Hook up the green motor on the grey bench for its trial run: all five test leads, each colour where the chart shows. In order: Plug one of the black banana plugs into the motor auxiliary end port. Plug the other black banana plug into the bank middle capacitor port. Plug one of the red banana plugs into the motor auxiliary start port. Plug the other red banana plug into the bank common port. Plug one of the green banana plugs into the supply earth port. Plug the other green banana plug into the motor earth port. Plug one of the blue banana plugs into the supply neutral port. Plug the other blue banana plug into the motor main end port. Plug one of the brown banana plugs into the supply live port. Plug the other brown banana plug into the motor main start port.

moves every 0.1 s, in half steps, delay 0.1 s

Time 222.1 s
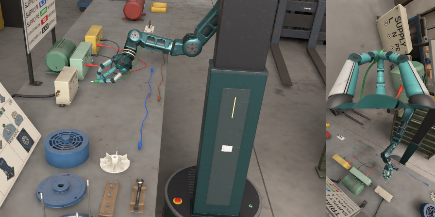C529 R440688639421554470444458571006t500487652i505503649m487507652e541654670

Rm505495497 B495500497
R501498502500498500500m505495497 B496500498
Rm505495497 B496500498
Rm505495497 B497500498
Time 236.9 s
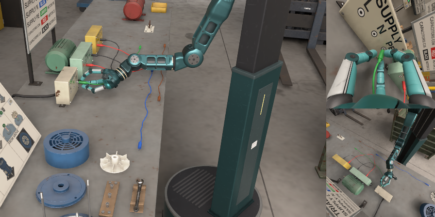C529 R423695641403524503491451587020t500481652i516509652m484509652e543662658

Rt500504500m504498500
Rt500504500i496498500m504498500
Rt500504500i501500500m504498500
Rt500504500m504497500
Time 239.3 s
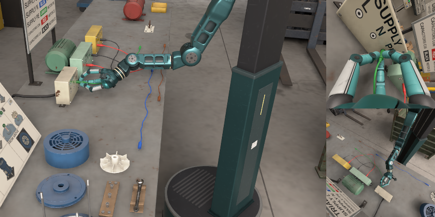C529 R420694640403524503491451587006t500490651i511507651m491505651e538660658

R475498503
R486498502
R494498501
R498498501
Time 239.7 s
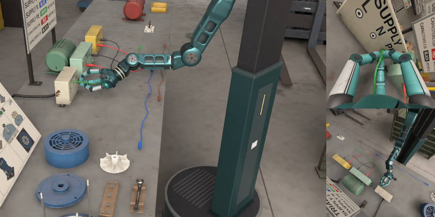C529 R420694640403524503491451587006t500490651i511507651m491505651e539661658

R501498502
hold
Rt500517491i477487485m522487485
Rt500515491i479488486m520488486
hold
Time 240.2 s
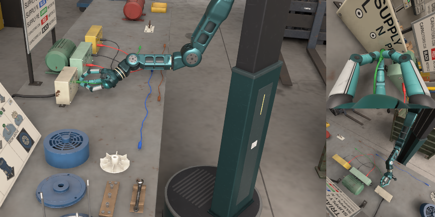C529 R421694641403524503491451587007t500489651i512507652m490506652e540661658

Rt500513492i481489488m518489487
R496498502t500504496i491495494m508495494
Rt500494500i503501499m496502499
Rt500490501i507504501m491505501
R496496502t500490502i508504502m491505502
R500494500
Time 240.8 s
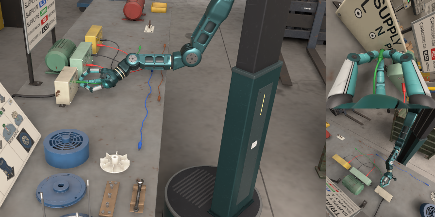C529 R420694641403524504491451587019t500482652i515509652m485509652e540661658

R504486498t500498500i502501500m498501500
R508480498
R516474501t500502499i497498499m503498499
R525466506499502498500t500506498i493496497m508496497
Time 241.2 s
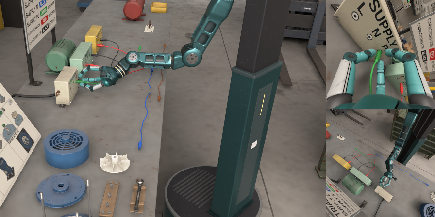C529 R421690641403524503491451587026t500478652i519511652m482511652e542662658

R534460520499508498500t500500501i499500500m501500500
R542462542498514496500t500504499i494497498m506497498
R546474565497522493500t500499501i502501502m497502502
R546486584494528492500
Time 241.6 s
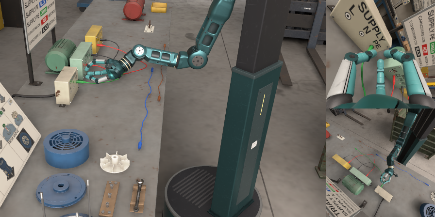C529 R428683646404526509495452588019t500481652i515509651m486508651e549664659

R544496594493530490500
R542500599494532487500
R541502600493532486500i501501500
R542504599491532485500
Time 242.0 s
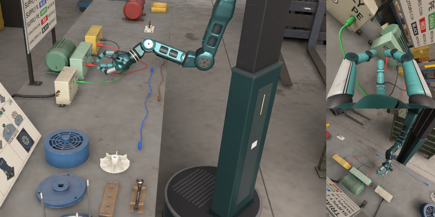C529 R440681669412536530513457589022t500481652i516509653m483510653e558666662

R542502598491532486500
R540502598492532488500
R541502600492532488500
R542502598493532490500
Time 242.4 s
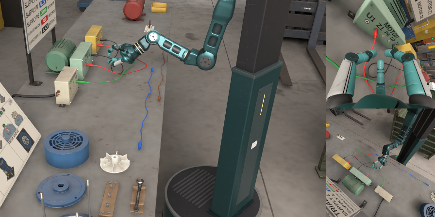C529 R448682689423545545527460588022t500480652i517510652m483510653e559667663

R542502598495530494500
R541502600497530495500
R540502598497532495500
R542502598498532496500
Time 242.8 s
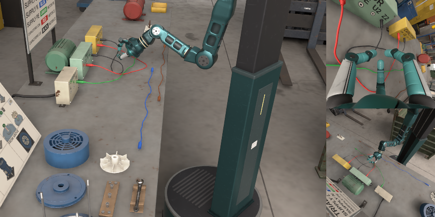C529 R458683711438552558545462581022t500480652i517510652m483510653e559666666

R542502599502532499500
R542504598504532498500
R540502598504530498500
R540502598504530498500
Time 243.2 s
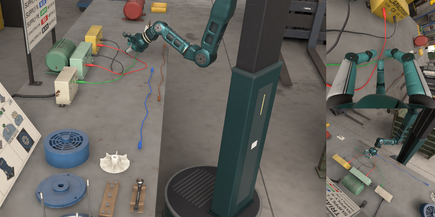C529 R468684733454553572562461568022t500480652i517510652m483510653e558666670

R541504600504530498500
R539508597504530498500
R533516588501528497500
R523526573500524496500
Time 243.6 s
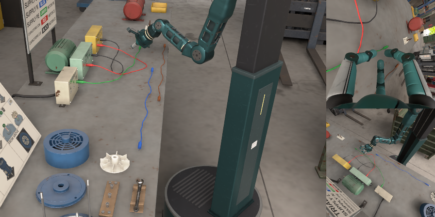C529 R477685755472552581575459552022t500480652i517510652m483510653e555664676

R514532553498518496500
R506534532499512498500
R501526517
R501512506500502500500
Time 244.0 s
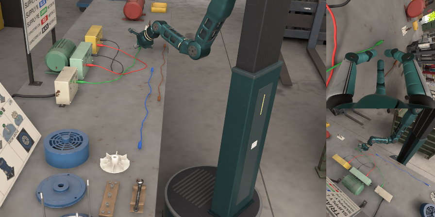C529 R481692768486553584581458541022t500480652i517510652m483510653e551662682

R500502500
hold
hold
R494502511500506500500t500497500i502501500m497501500
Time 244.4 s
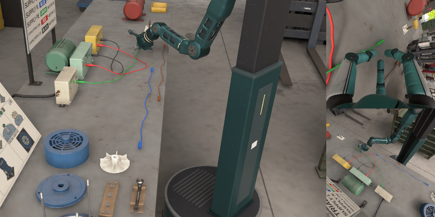C529 R481693769486553584581458540022t500480652i517510652m483510653e551662682

R489504527500512500500
R484508536500516500500i502501500
R484510541500518500500
R484510545500518500500
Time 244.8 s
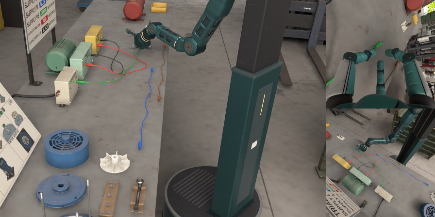C529 R478695776496553585585457530028t500478652i519511652m481511653e544658687

R485512543500518500500
R488518536500512500500
R493522528500506500500
R498520519
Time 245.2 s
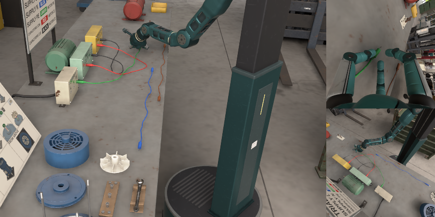C529 R476698785504553585588457522028t500478652i519511652m481511653e537652694

R500518509
R499514503
R500508500t500502500i498499500m503498500
R500508500t500504500i496497500m505497500
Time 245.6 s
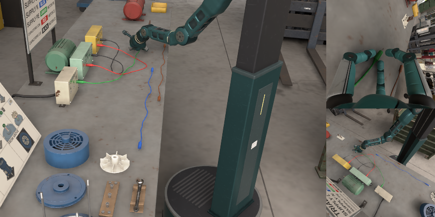C529 R476701786504552585588457522027t500478652i519511652m481511653e536650696

R500510500
Rt500504501i495497500m504497500
Rt500503501i496498500m503498500
R500506500t500503501i497498500
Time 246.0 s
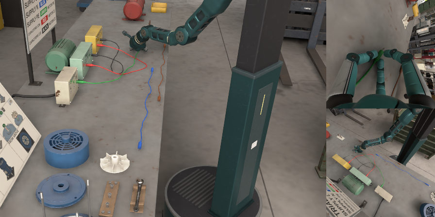C529 R476702786504552585588457522014t500484652i514508653m487508653e535650696

Rt500502498i495497497m505497497
Rt500506496i491495494m511494494
Rt500509495i487493492m515492491
hold
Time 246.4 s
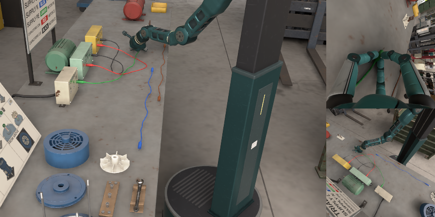C529 R476702786504552585588457522007t500486651i507504649m488507652e535650696

R502504499t500510496
Ri497498499
hold
hold
R497490499
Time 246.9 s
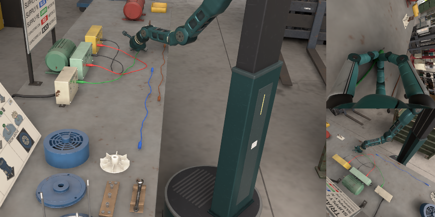C529 R476702786504552585588458522003t500486652i503502647m489506651e535650696

R491476500
R484456499500494500500t500508496i499499499m511493494
R480446494500486500500t500506497i502501501m508494496
R476442487497478499500m508494496
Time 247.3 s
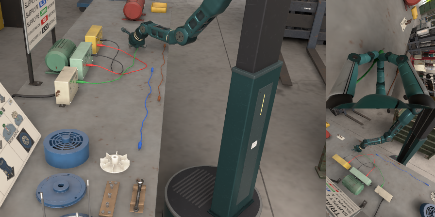C529 R473695785501553585587457525003t500486652i503501647m489507652e535650696

R471440481496472500500i501500500m509494495
R463448469495466498500i499500499m509494494
R457460456493466499500t500508496i497499498m511493494
R455474446492466497500t500509495i496498498m512492493
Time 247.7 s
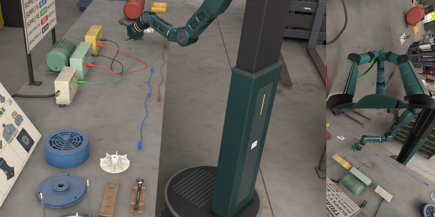C529 R466684780483556581579458545004t500485652i503502647m489507652e537651695

R458486438492466497500t500510495i496498498m512492493
R462494434492466497500m512492492
R468498431491466495500m512492492
R473500429492466497500m512492492
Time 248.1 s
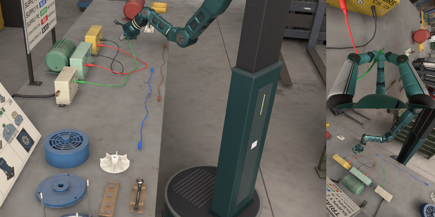C529 R455681763462562569561460569003t500486651i502501647m489506652e536652693

R477504427495466498500m512492493
R480508425496466497500m512492493
R482508424497464499500t500508496i499499499m510493494
R484508424500464500500t500506497i501500501m507494496
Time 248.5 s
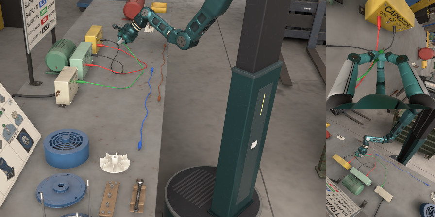C529 R450682746447564555540461583003t500486651i502501647m489506652e537655689

R487508425501466502500t500507497i501500500m508493495
R487510425503466505500t500506497m507494496
R487510425503466507500m507494496
R487510425503466507500t500505498i503501502m505495497
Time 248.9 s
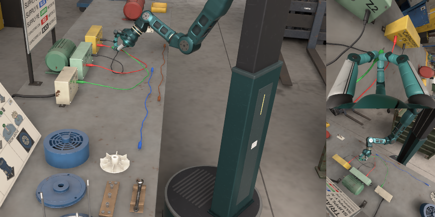C529 R447684729432561540518460590004t500485652i503502647m489507652e541658684

R485510425503466507500t500504499i504502503m504496498
R483512426503466507500t500504498m504496497
R478512429503464507500i502501501m504496498
R473514433501466506500m504496498
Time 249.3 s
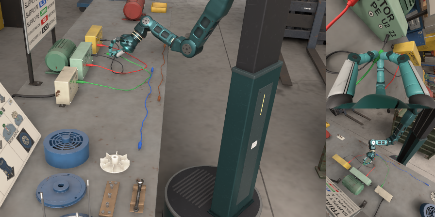C529 R442686712420556523496458591007t500485652i506504649m488507652e542659680

R466514441501468506500m504495497
R462514456500472504500m505495497
R460514470499478503500m505495497
R462512485500486500500m504495498
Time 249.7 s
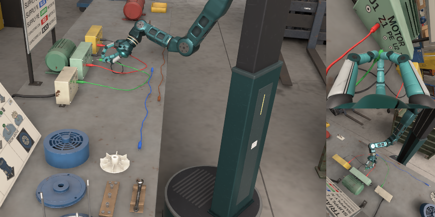C529 R435689702416553507480457588007t500485651i507504649m488507652e538658680

R469508495499492498500m504495498
R484504499m504495497
R496502500500500500500m505495497
Rm505495497
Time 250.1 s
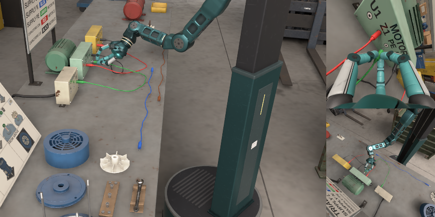C529 R429691700416554502475458587007t500485651i507504649m488507652e532654683

Rm504495497
Rm505495497
R495500503500502500500m505495497
R489500501500504500500i499500499m505495497
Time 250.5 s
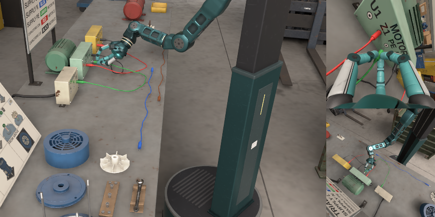C529 R429691700415553503476458587007t500485651i507504649m488507652e532654683

R489500501501504502500m505495497
R489500501499504503500m505495497
R491500500m505495497
R491500500m505495497
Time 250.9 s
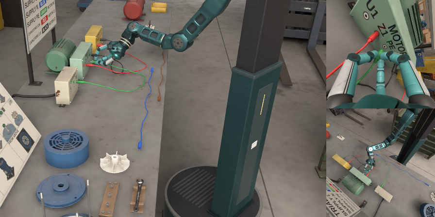C529 R427691701415552505479458588007t500485651i506503648m488507652e530653683

R492500502m505495497
R494500501m505495497
R496500500m505495497
R494500501m505495497
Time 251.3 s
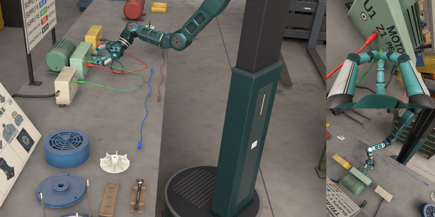C529 R425691701415552505479458588007t500485651i506503648m488507652e529652683

R494498501m505495497
R493498499m505495497
R491500500t500505498i499499500m506494496
R491500500t500506497i497498499m508493495
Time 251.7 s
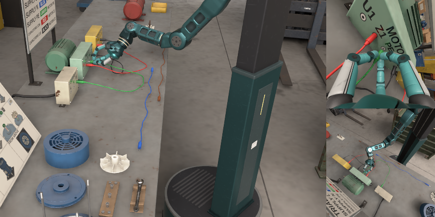C529 R425691701415553505479458588007t500485651i506503648m488507652e528652683

R489500501t500508496i496498497m509492494
R489500501t500509496i495497497m511491494
R489498501t500510495i495497496m512490492
R491500500t500508496i497498498m510492494
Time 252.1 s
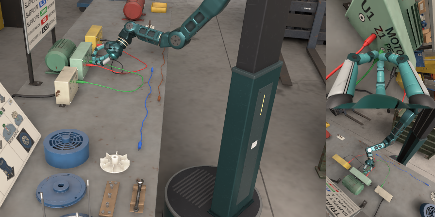C529 R423691701415553505479458588003t500486651i503501646m489506652e527651684

Rt500503499i499500500m503497498
Rt500499500i501501500m499500500
Rt500498500i502501501m499501500
Rt500498500i503502501m498501500
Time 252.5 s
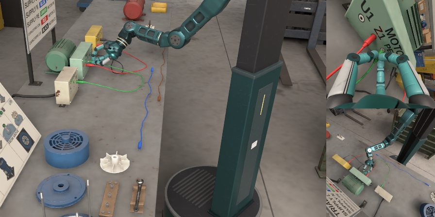C529 R423691701415553505479458588006t500484651i503502646m487507652e527650684

hold
R500500500501500502500t500499500
R506502499502500510500
R511508499502498519500
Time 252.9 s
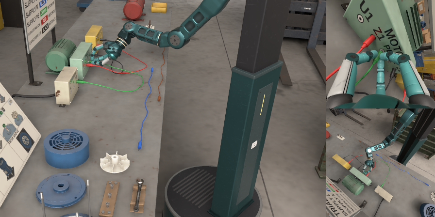C529 R422691701414551505479457588009t500483651i505503647m486508652e527650684

R509512500500498524500t500501500
R507512501500498529500
R507512501501498530500t500502500
R504512500501498526500i499500499
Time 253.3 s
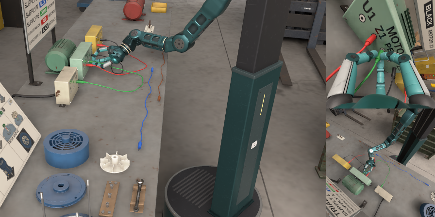C529 R424693701405531504488452587010t500484651i507504648m486508652e533655682

R503510501501498515500
hold
Ri496498498
Ri495497497
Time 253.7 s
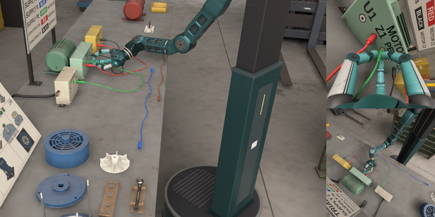C529 R424693701403524503491451587011t500484651i508505649m486508652e534655682

Rt500498501i505503503m501499501
Ri506504504m503498501
Rm504498500
R500500500m505497500
Rm505497499
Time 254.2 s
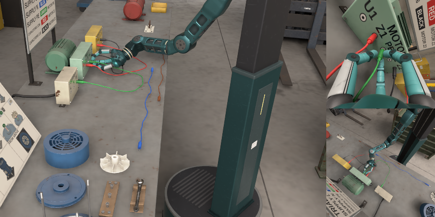C529 R424694701403524503491452587014t500483652i514508652m489507653e534655682

Rm505497500
Rt500504498i494497497m506497496
Rt500514494i483490490m517490489
Rt500521489i474485482m525486480
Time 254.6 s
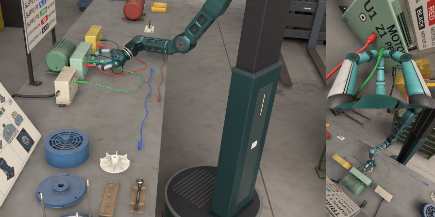C529 R424694701403524503491452587008t500485651i512507651m493504652e534655683

Rt500516492i480489487m520488485
hold
Rt500517491i478487486m522487483
Rt500520489i476486483m525486480
R499500498t500522487i473485480m527484477
hold
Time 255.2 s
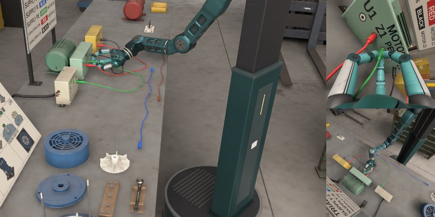C529 R424694701403524503491452587006t500486651i511506651m494504651e534655683

R495498498
R488500499
R484500499
R479498499
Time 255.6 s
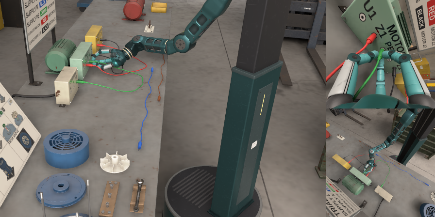C529 R424694701403524503490452587006t500486651i511506651m494504651e533654683

R473500499
R469500499
R464498499
R462498498
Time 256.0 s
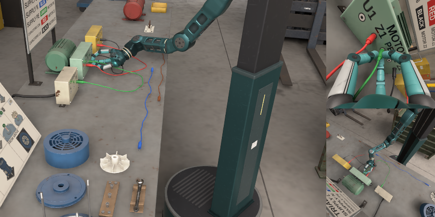C529 R423694701403524503490452587005t500486651i511506650m494504651e531653684

R466498498
R472498498
R483498497
R494498496
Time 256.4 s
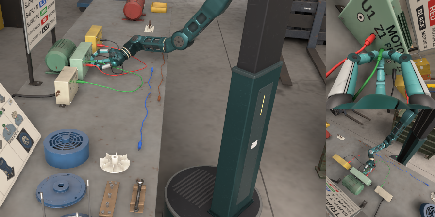C529 R422694701403524503490452587005t500486651i511506650m494504651e531653684

R498498496
R503498496
hold
hold
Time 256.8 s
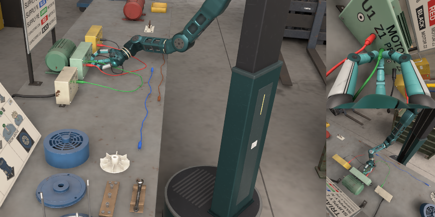C529 R423694701403524503491452587006t500486651i511506651m494504651e532654683

R500500496m526485478
R497500495t500515491i481489487m518490485
Rt500503498i496497497m501499496
R498498496t500494501i506504501m489506501
R499494498t500493502i508505502m488507502
